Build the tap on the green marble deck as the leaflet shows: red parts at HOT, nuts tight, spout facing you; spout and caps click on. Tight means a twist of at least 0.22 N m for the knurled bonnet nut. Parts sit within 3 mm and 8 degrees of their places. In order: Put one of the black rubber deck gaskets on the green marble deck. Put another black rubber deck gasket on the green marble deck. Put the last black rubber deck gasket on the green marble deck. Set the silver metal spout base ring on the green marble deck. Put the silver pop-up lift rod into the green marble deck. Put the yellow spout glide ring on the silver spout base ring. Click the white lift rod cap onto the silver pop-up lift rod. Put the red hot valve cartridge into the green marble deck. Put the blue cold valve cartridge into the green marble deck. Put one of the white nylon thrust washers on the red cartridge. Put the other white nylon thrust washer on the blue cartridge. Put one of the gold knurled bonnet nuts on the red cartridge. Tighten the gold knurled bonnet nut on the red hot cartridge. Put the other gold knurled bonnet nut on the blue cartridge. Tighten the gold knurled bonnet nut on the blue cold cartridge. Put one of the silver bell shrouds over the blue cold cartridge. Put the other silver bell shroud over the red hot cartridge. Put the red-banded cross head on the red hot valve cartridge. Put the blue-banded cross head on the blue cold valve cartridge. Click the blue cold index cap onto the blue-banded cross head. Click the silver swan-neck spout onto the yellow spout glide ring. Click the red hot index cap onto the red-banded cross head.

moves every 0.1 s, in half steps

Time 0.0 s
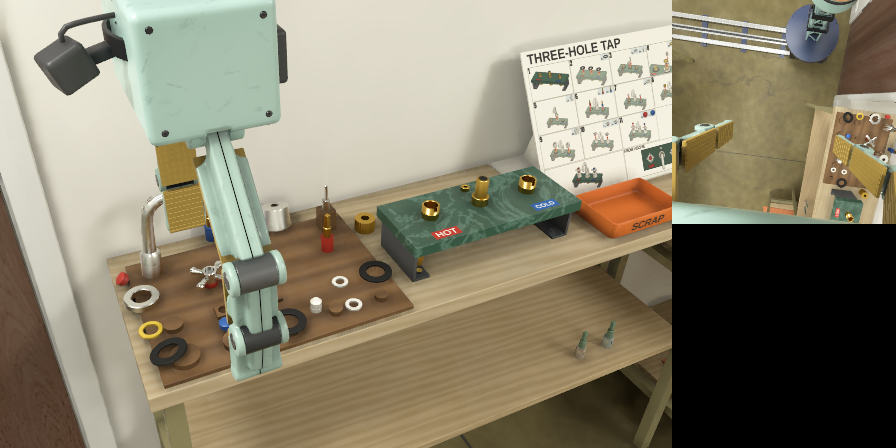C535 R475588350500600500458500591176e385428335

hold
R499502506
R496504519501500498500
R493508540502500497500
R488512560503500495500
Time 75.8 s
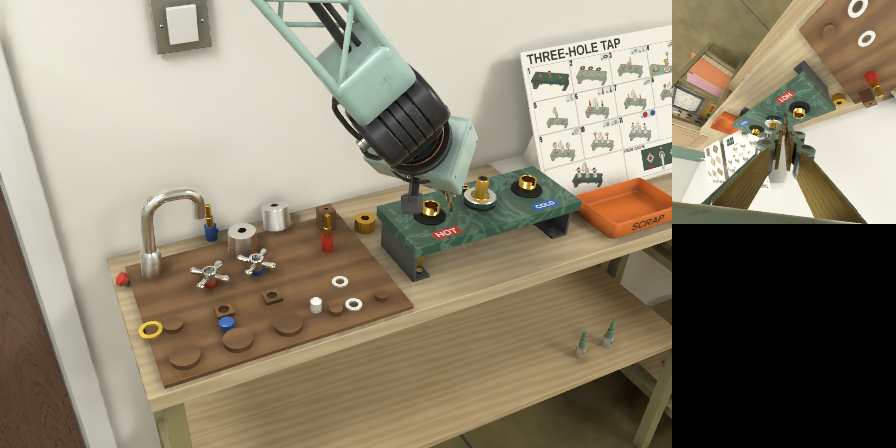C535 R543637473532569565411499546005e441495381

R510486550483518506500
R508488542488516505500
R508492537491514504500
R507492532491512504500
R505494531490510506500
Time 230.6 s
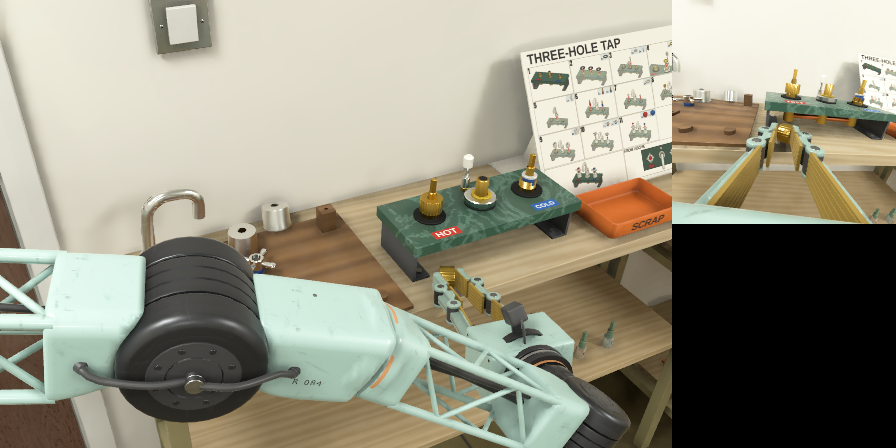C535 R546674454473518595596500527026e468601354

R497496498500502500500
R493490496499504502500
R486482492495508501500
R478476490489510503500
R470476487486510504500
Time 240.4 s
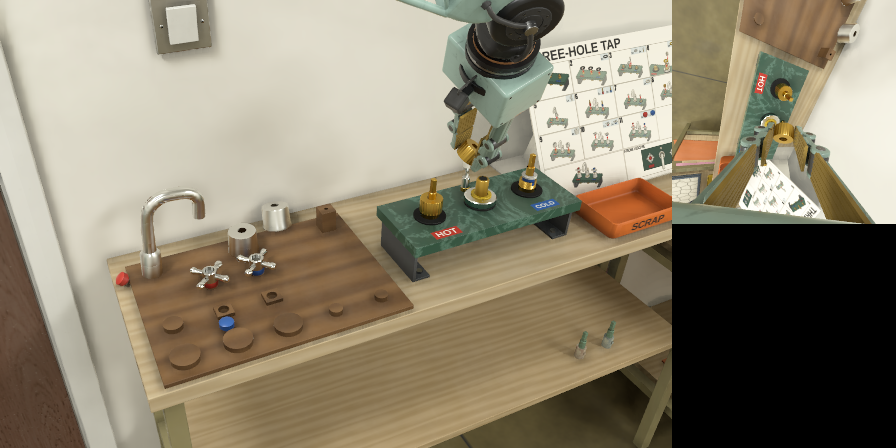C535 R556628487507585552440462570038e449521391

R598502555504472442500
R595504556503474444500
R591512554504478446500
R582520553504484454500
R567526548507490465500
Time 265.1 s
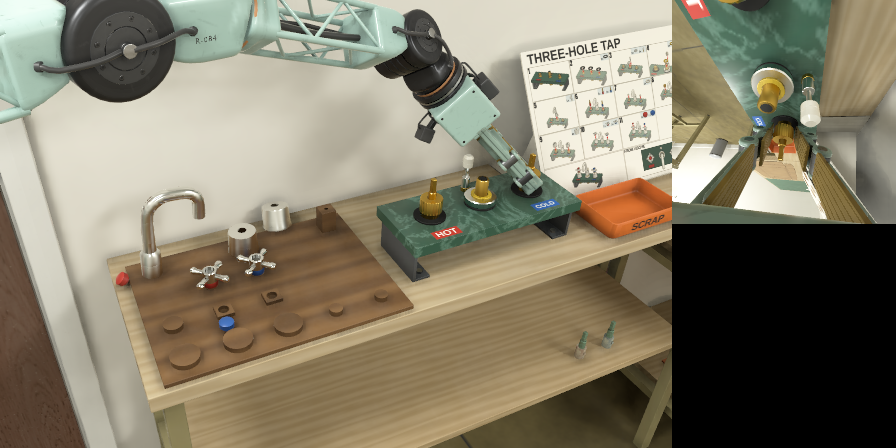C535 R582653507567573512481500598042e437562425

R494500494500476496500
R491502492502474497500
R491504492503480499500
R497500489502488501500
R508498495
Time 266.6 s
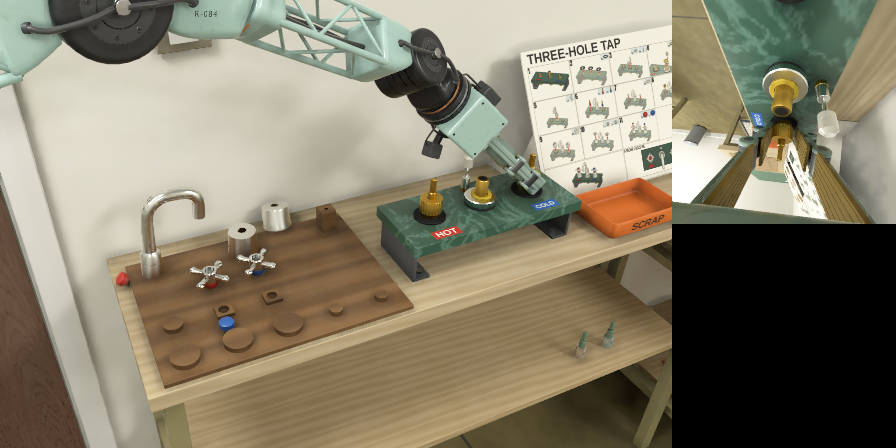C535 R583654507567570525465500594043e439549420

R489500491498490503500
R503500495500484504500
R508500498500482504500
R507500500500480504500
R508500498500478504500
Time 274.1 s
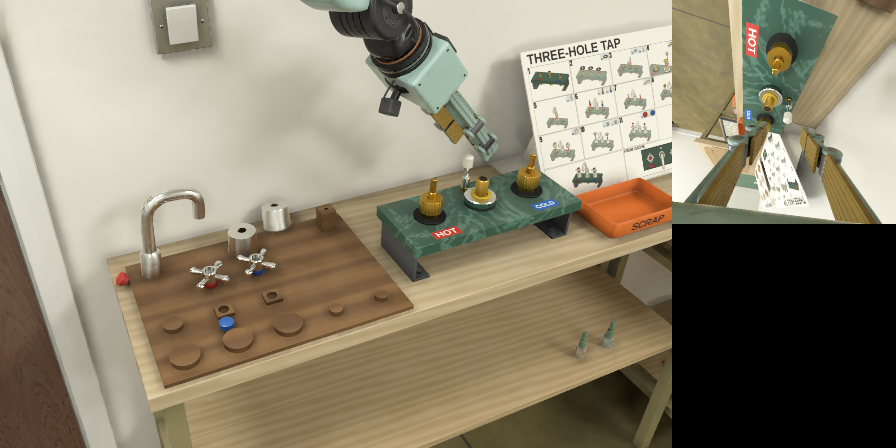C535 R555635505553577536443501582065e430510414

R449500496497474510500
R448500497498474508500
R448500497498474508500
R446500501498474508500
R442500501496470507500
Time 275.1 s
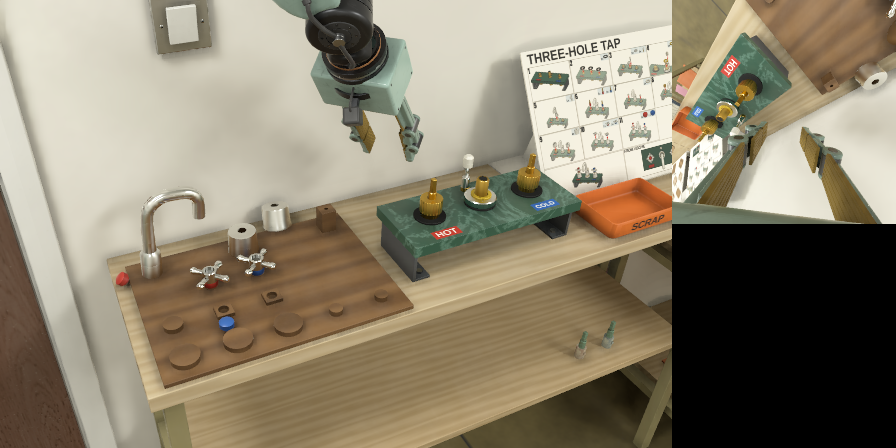C535 R519636502523583551408502538065e426492405

R409528497493450508500
R410536496493450508500
R409544497494450506500
R413550498492450505500
R413552498492452505500
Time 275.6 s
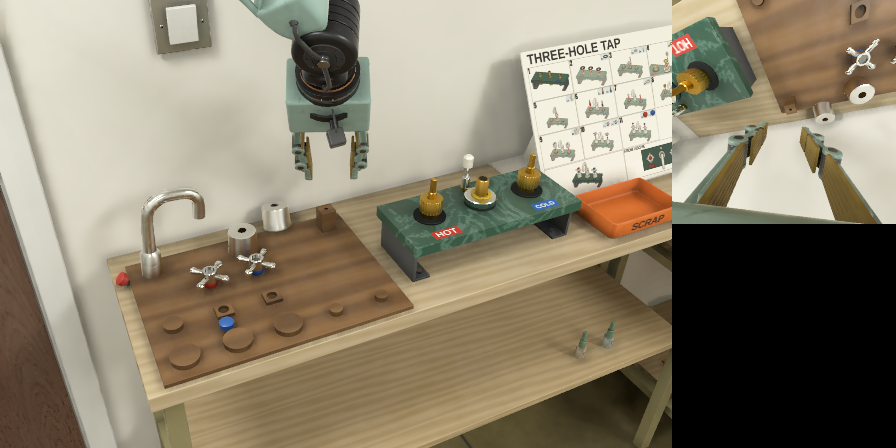C535 R495647500500587550400502495065e426493406

R414552496494452503500
R419550499494454503500
R426550503494460503500
R441546505496468502500
R457540507496478502500
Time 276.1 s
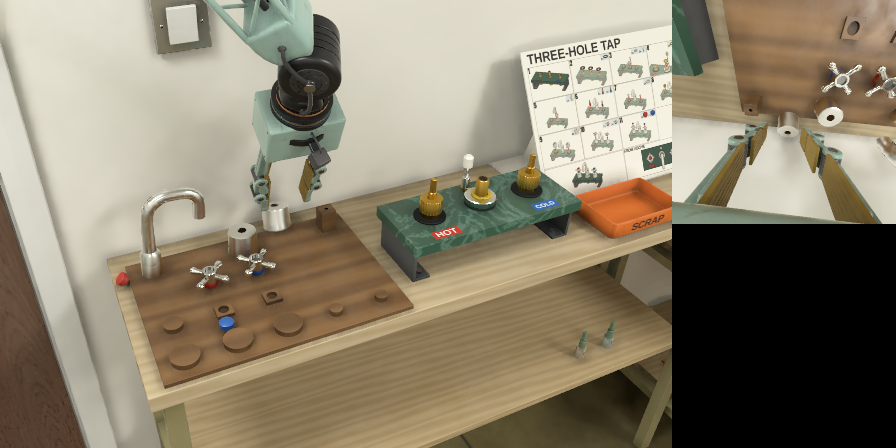C535 R477659499484589543407501463065e425499412

R477528507499488502500
R490518508
R497510505
hold
hold
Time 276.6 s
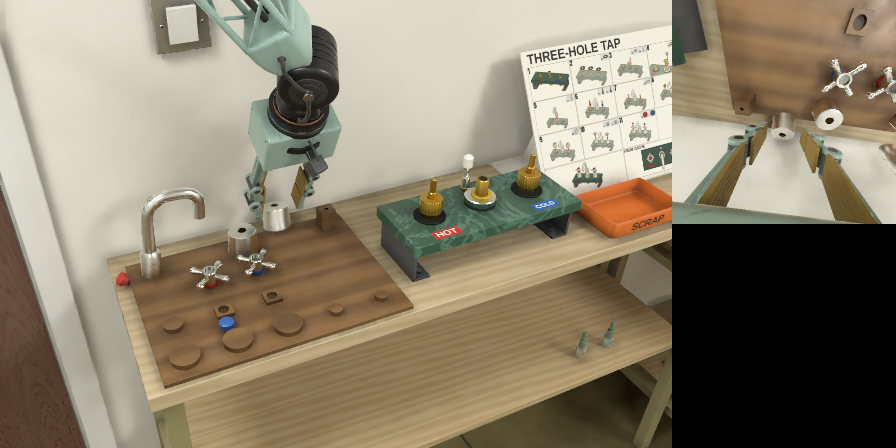C535 R474663501482589541409500459065e426503414

hold
R501504503
R499512506498500499500
R496524511
R495532516
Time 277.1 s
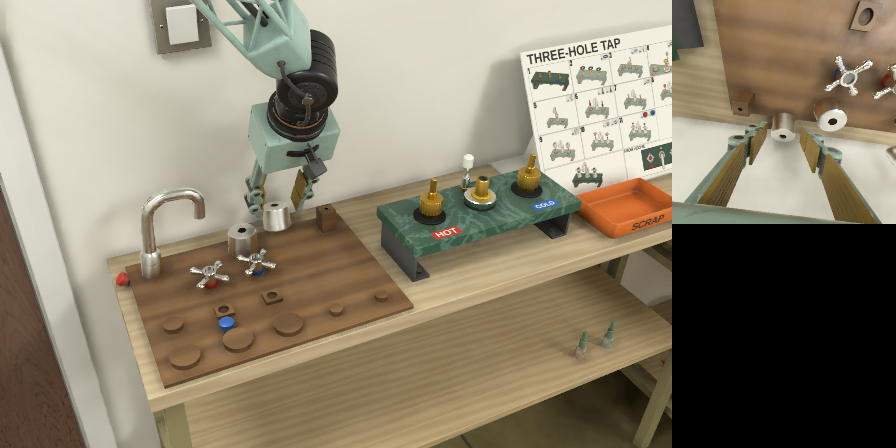C535 R474666502482590541409500458065e426505416

R496532514
R494526510
R496514507
R500508504500500500500
hold
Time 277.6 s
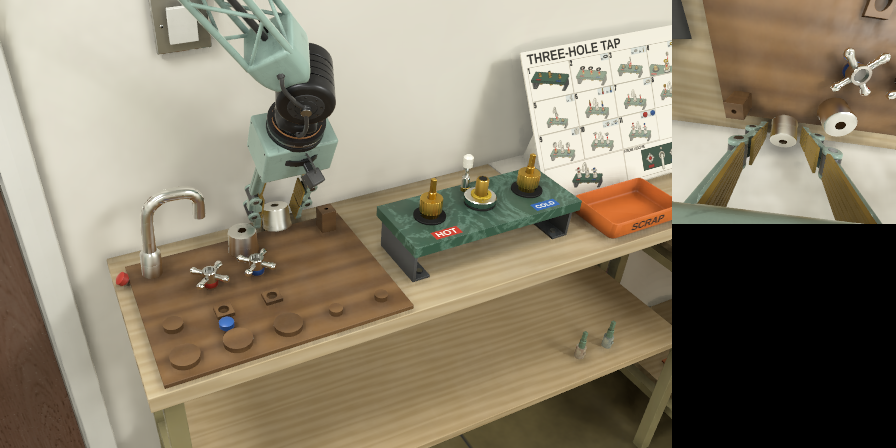C535 R473672505481590540409500458065e426510419

hold
hold
R500500500500500500474
hold
hold
hold
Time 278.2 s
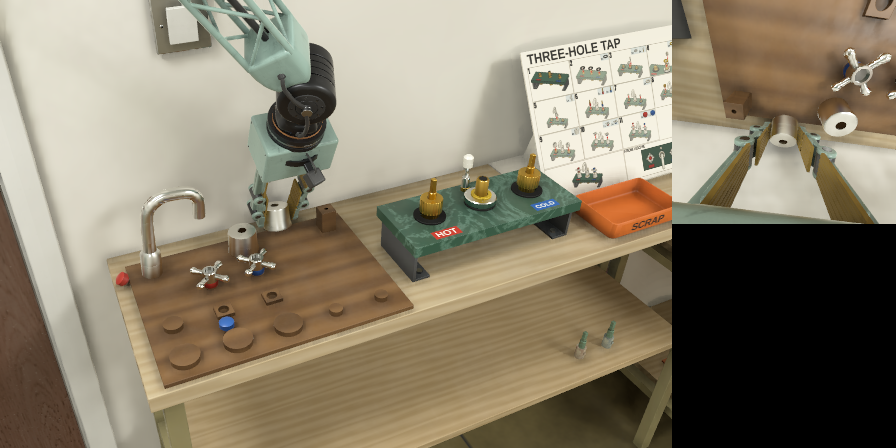C535 R473672505481590540409500458050e426510419

hold
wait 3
R500492500
R503482499500502500500
R514466499502506501500
R530452501502510501500
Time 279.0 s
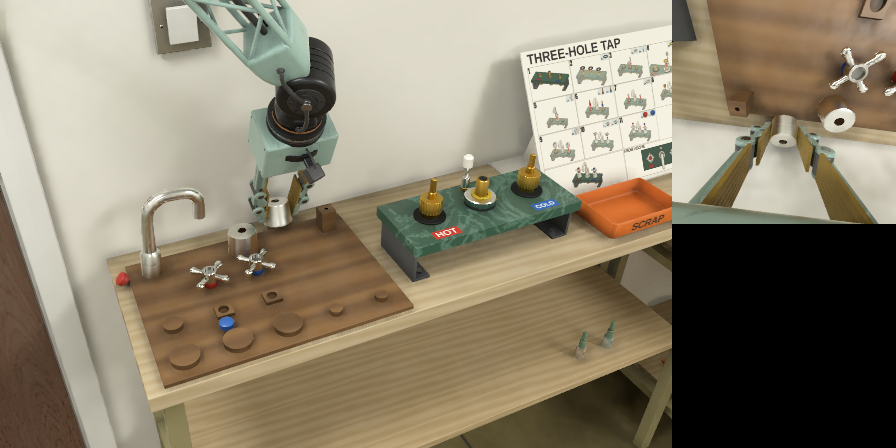C535 R474668505482589541408500460050e426508417

R551440500503518502500
R566434499503524502500
R576432501506528501500
R581432501507530500500
R583434500507530500500
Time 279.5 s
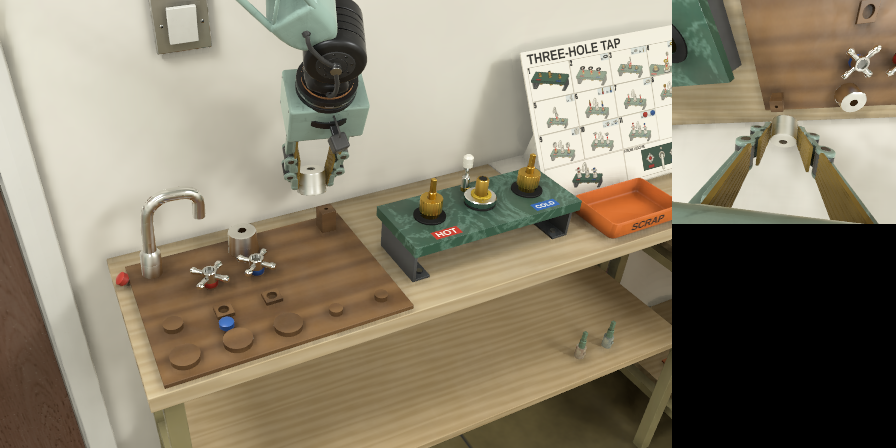C535 R491651505490588547402499481050e427501410

R583434500507530500500
R584432503507530500500
R585434501506532497500
R588444501506532497500
R592458501508532495500
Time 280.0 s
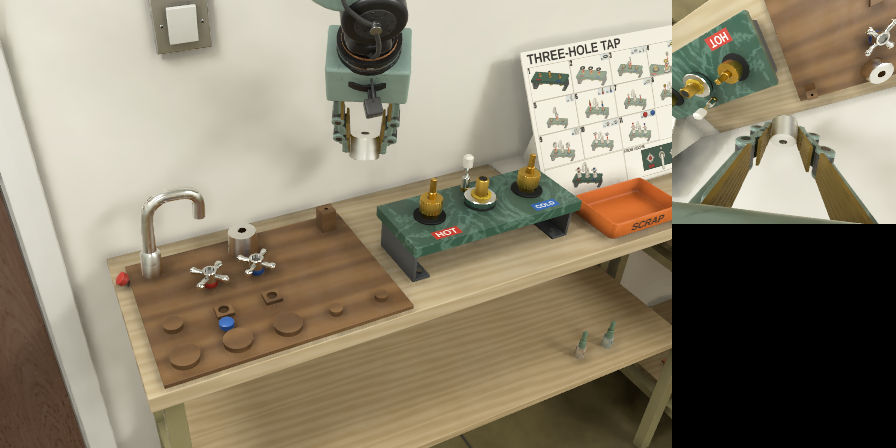C535 R514634505504585552400499509050e430498404

R598476502508532495500
R602488500508532495500
R607496500508532495500
R608500501509532493500
R609502504510532492500
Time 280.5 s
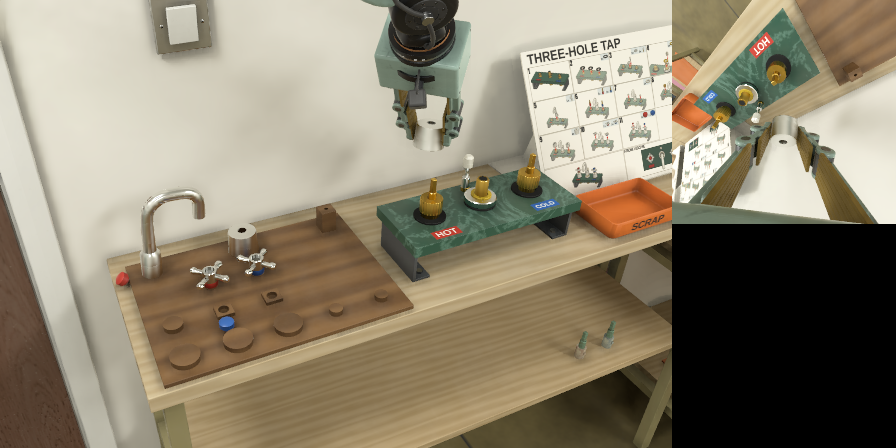C535 R542630505519583553407498537050e437508403

R607500503508532491500
R609500504508532491500
R607500503507534492500
R605502504506532490500
R599502505506530490500
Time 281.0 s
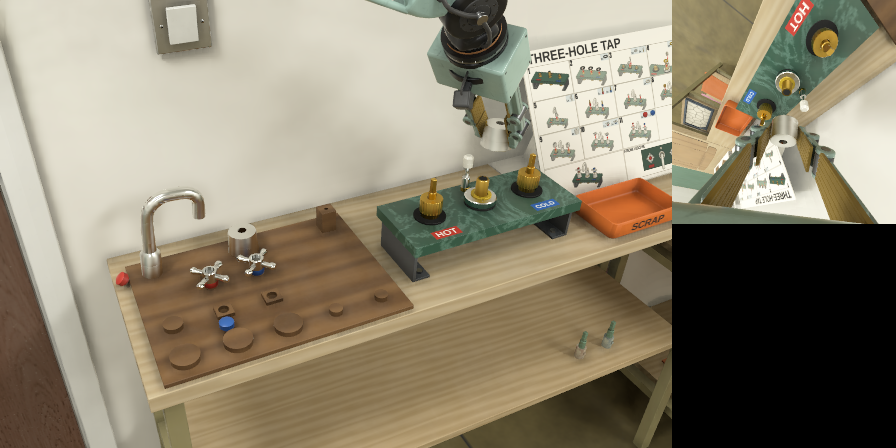C535 R568630505534580549419498559050e444528404

R580506505506524490500
R558512504505518491500
R533512503505512491500
R516512505
R502508504
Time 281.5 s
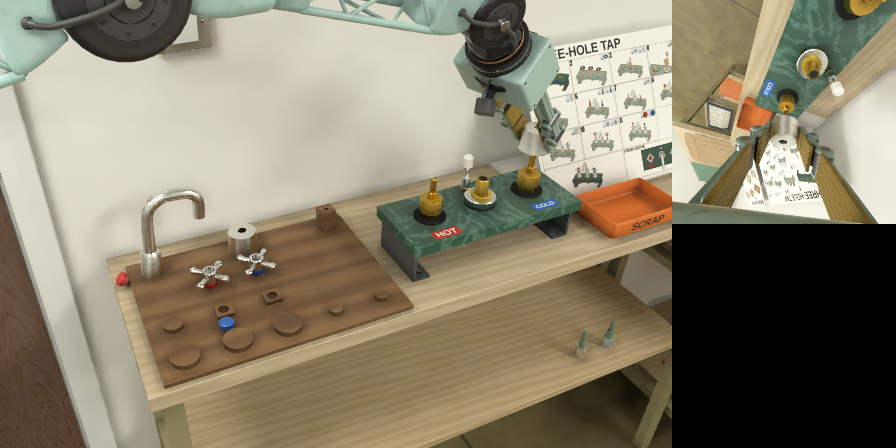C535 R584632505545577545430499572050e447543406

R499502502
hold
hold
R500502500
R500504500
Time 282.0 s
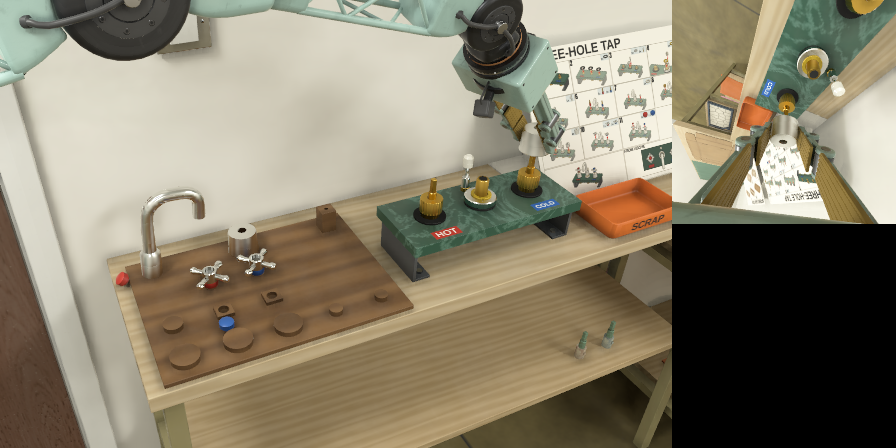C535 R584633505546577545430500572050e447543406

R500512500
R500520500
R500530500
R500536500
R500538500
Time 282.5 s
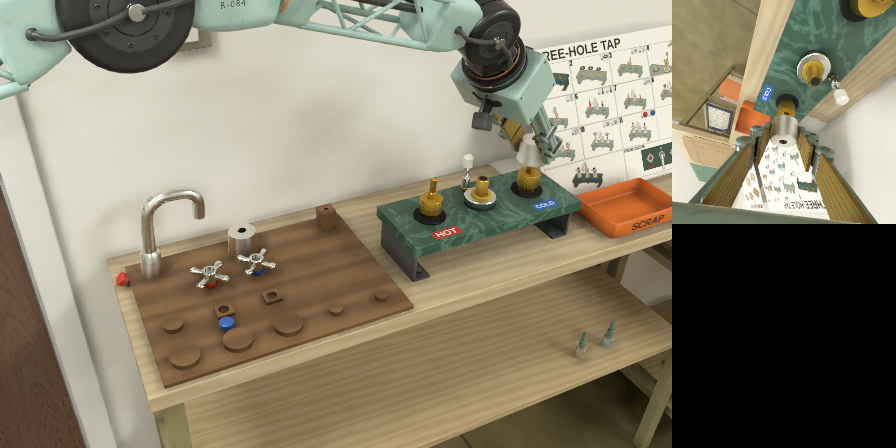C535 R584639505546577545430500572050e448547407

R500538500
R500528500
R500520500
R500512500
R500506500
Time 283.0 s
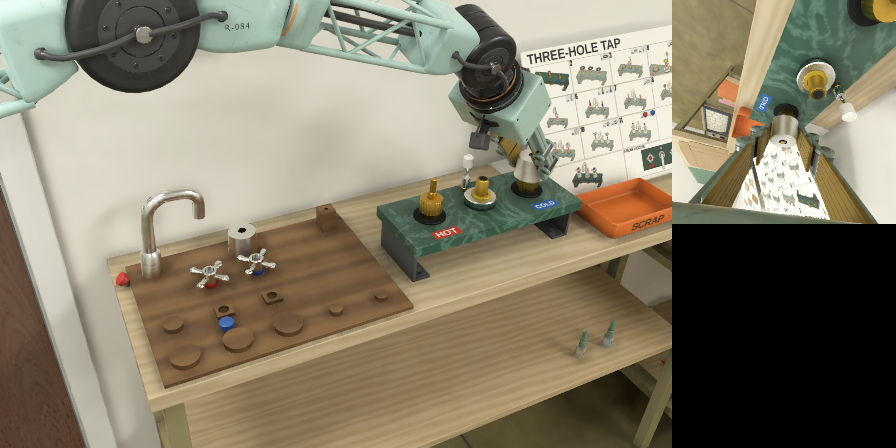C535 R584646505546577545430500572050e448551407

hold
hold
hold
R500508500
R500516500
R500526500
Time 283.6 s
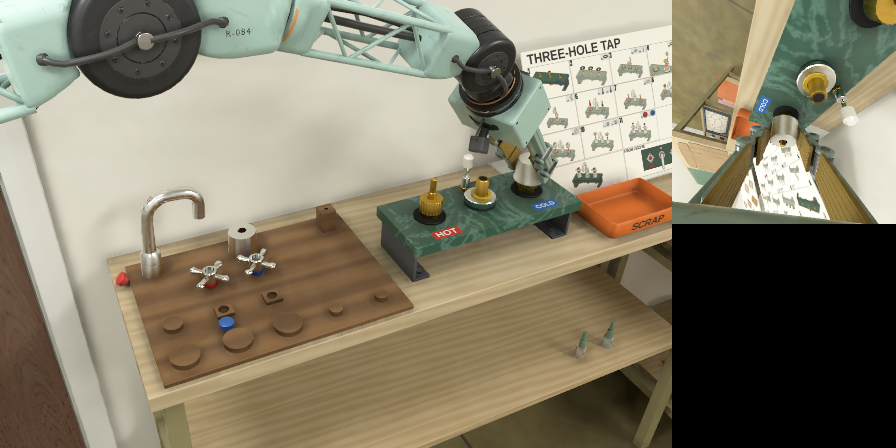C535 R584648505546577545430500572050e448553407

R500524500
R500520500
R500514500
R498508499
R498506499
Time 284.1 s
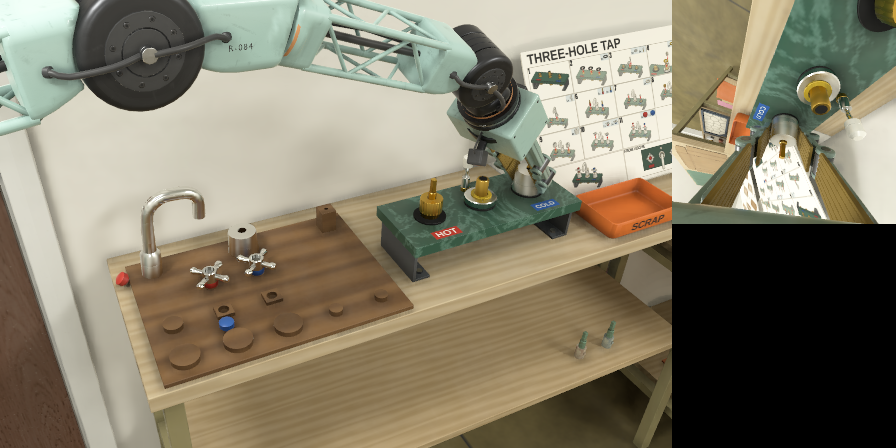C535 R584653505546577545430500572050e449556407

hold
hold
R500504500501500503511
hold
hold
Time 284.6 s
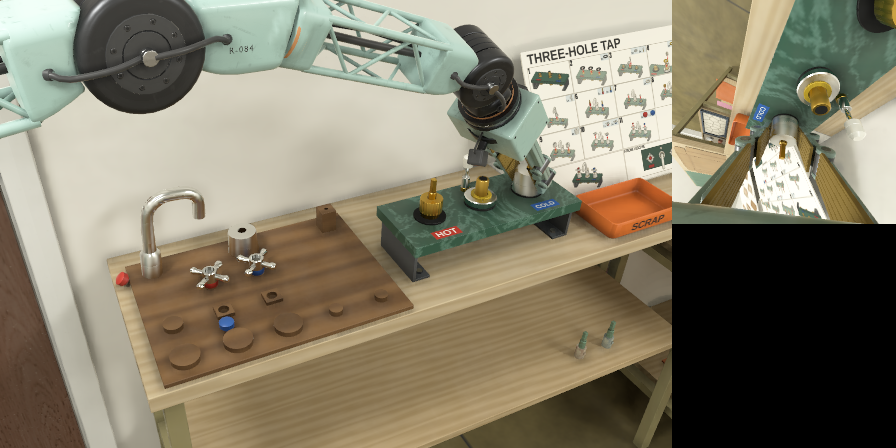C535 R584653505545577545430499572055e449557407

hold
hold
hold
R498496499
R493490496
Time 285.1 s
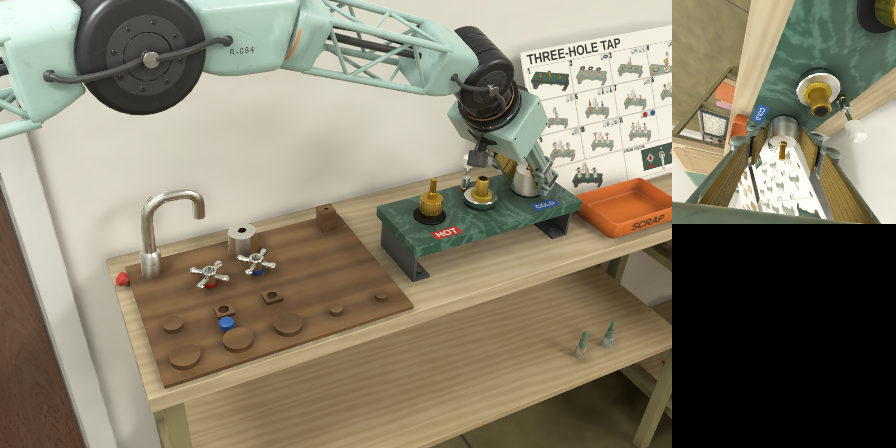C535 R584653505545577545430499572061e449556407

R485480486
R473470475
R462458466
R450452459
R442452457
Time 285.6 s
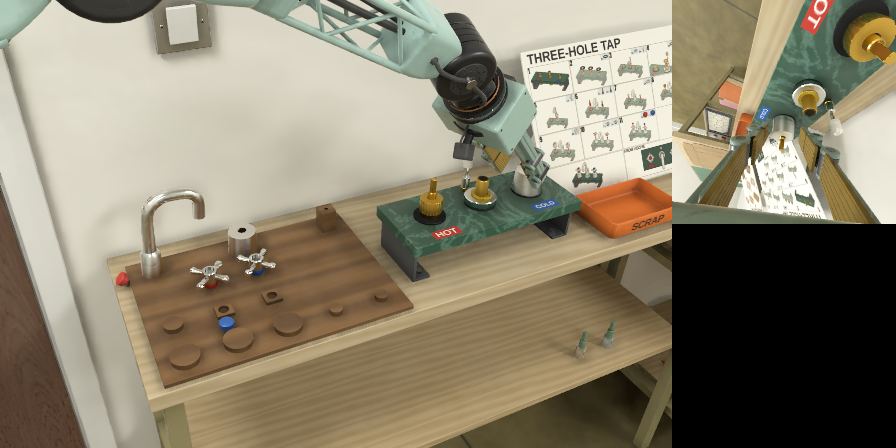C535 R576645498547575546431499572061e445530404

R432452453495500504500
R424456455493502508497
R413468463489502515500
R405480472484502519500
R399494482481504521500
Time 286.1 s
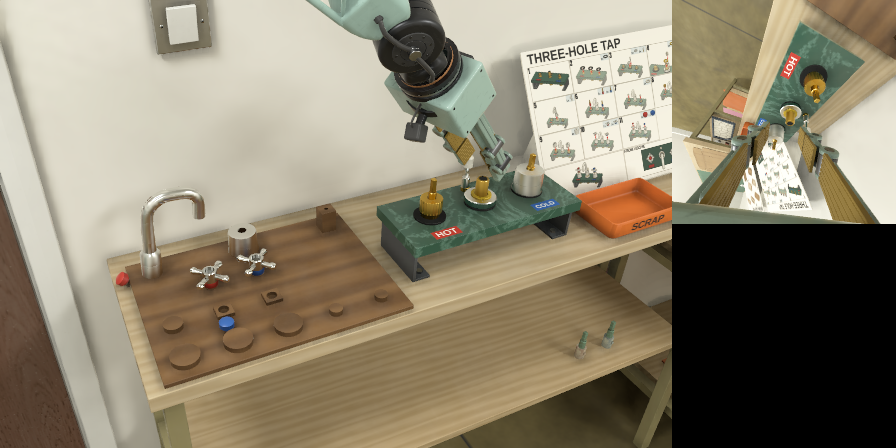C535 R558635488545578543432499573058e435501400

R396500488479506525500
R396502488478506526500
R394502487479506525500
R394500487479506525500
R396502488479506525500
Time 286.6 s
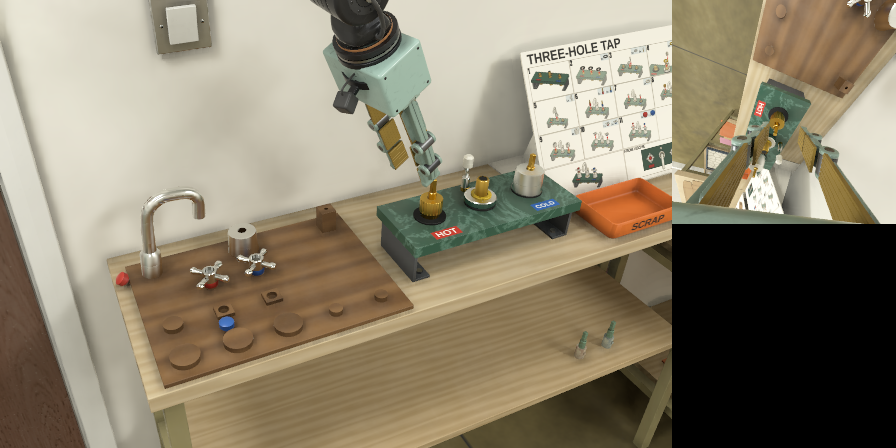C535 R527634483531591527437499577058e423488404

R397504486479506525500
R394502487480506526500
R396500488480506526500
R398504489480506526500
R399512494482506522500
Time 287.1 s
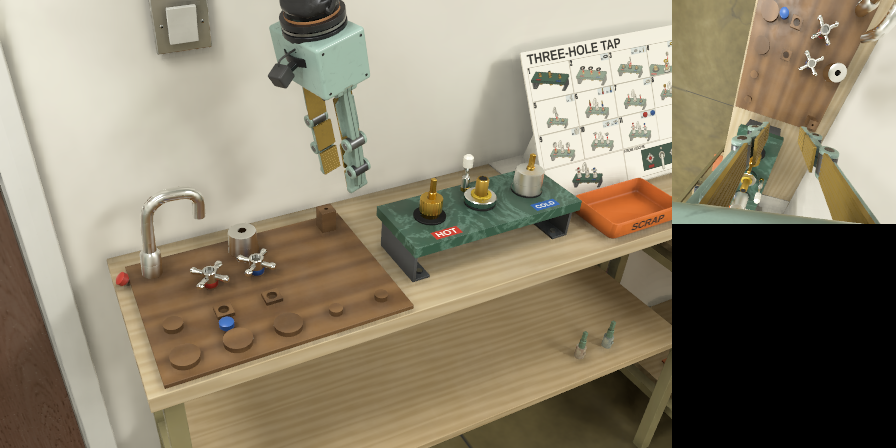C535 R499635479514598511441500581058e414481409

R403524499487504518500
R407536508490502513500
R410548515
R413556521
R416556520
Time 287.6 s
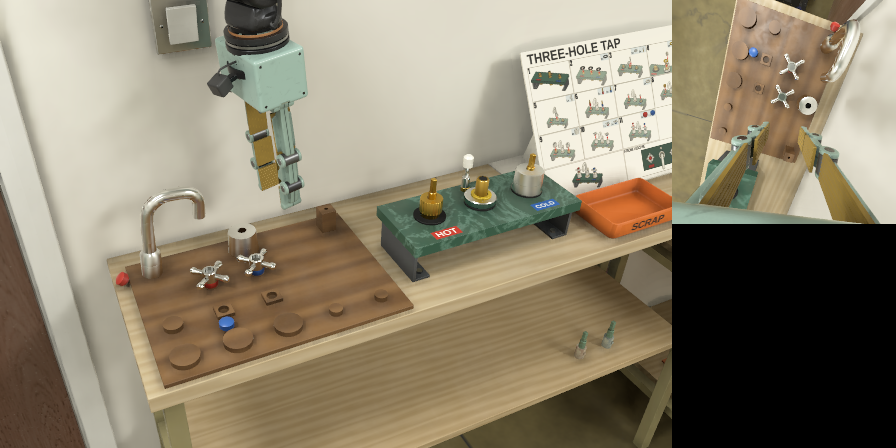C535 R474645482507600504443500582058e406481417

R421556521
R432554518
R451548513
R470540508
R486528504
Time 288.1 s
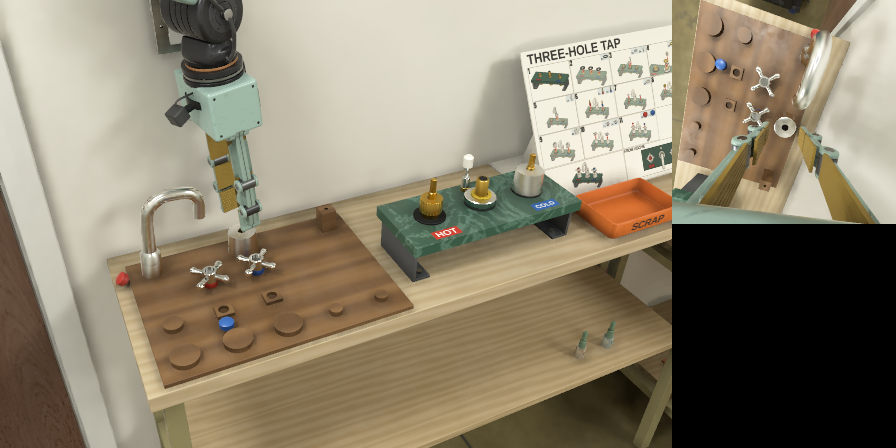C535 R458658486507600504443501582058e401484425

R496516502501500503500
R500504500
hold
hold
R502508501
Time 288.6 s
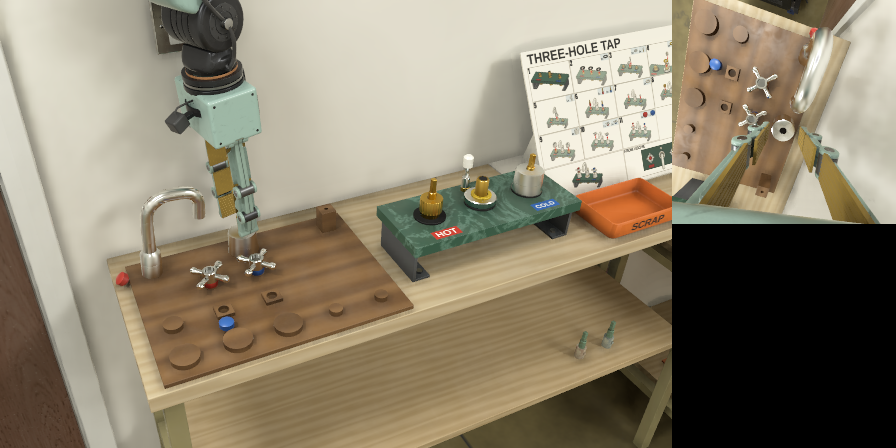C535 R458660486506600504443500582058e402486425

R502518501
R503532499
R503538499
R502540501
R502532501
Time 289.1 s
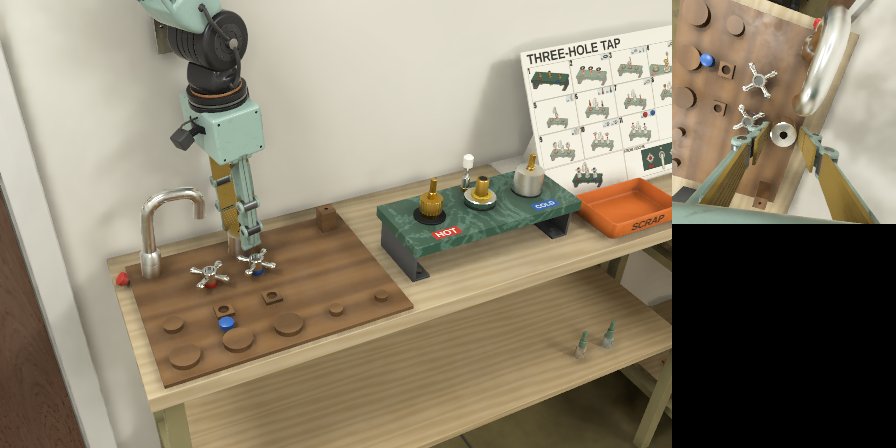C535 R458669486505600504443500582058e405492428

R500520500
R500510500
hold
R500500500
R500500500500500500481
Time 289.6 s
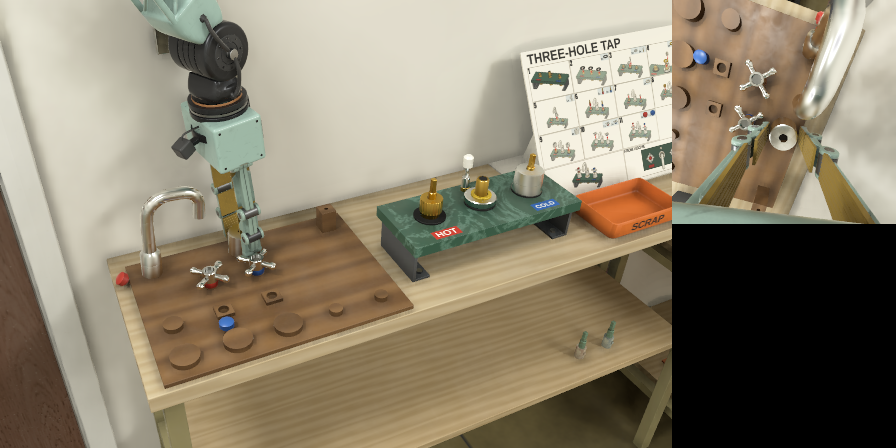C535 R458671486506600504443500582058e406494428

hold
hold
hold
hold
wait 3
R501492498
